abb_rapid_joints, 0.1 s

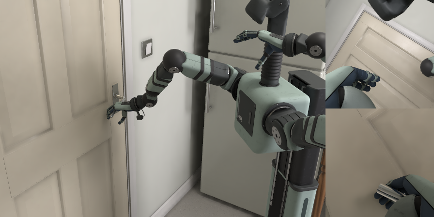R joints 116 -6 -39 107 -12 47 23, 569 -431 940, 39 -25 -89, 84 -29 45, 42, tips 13 12 105, 18 67 106, 3 67 105, -10 68 102. L joints 167 66 124 133 68 -33 -17, 193 112 1393, 54 -46 -70, -46 53 -71, 81, tips 13 10 103, 18 -89 104, 3 -89 105, -11 -90 102. Torso joints 738. Camera 667 1126 1712, -19 -89 -42, -98 20 0
T_ROB_R: MoveAbsJ [116.3,-6.2,-38.8,107.1,-11.6,46.7,22.9], vmax, fine, tool0;
T_ROB_R: g_MoveTo 42.1;
T_ROB_R: Set_thumb [12.6,12.0,104.8];
T_ROB_R: Set_index [17.6,66.6,105.5];
T_ROB_R: Set_middle [3.4,66.7,105.3];
T_ROB_R: Set_ring [-10.4,67.6,102.2];
T_ROB_L: MoveAbsJ [166.9,65.7,124.0,133.0,67.8,-33.2,-16.9], vmax, fine, tool0;
T_ROB_L: g_MoveTo 80.6;
T_ROB_L: Set_thumb [12.6,10.3,103.3];
T_ROB_L: Set_index [17.7,-89.0,104.3];
T_ROB_L: Set_middle [3.3,-89.5,105.3];
T_ROB_L: Set_ring [-10.6,-90.1,102.1];
Set_torso [738.3];

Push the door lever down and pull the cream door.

T_ROB_R: MoveAbsJ [114.5,-7.4,-40.0,106.5,-10.5,43.6,20.2], vmax, fine, tool0;
T_ROB_R: Set_thumb [12.7,11.8,104.8];
T_ROB_R: Set_index [17.6,66.8,105.5];
T_ROB_R: Set_middle [3.4,66.5,105.4];
T_ROB_R: Set_ring [-10.4,67.4,102.2];
T_ROB_L: MoveAbsJ [166.9,65.4,123.9,133.0,67.8,-33.1,-16.8], vmax, fine, tool0;
